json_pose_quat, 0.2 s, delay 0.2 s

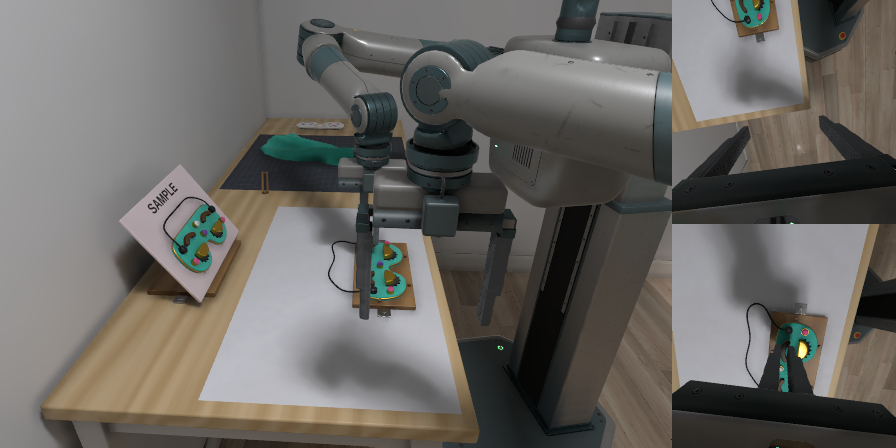R 432 34 59, -1 0 -100, -97 25 1, 12. L 457 425 183, 0 0 -100, -97 24 0, 128. Base. Camera 621 823 516, -13 -88 -47, -99 15 0
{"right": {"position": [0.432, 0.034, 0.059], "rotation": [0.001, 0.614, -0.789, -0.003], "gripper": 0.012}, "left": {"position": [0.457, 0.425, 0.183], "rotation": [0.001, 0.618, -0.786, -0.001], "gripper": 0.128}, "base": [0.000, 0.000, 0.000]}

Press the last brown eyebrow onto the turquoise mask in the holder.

{"right": {"position": [0.432, 0.036, 0.049], "rotation": [-0.001, 0.628, -0.779, -0.004], "gripper": 0.000}, "left": {"position": [0.457, 0.424, 0.183]}}
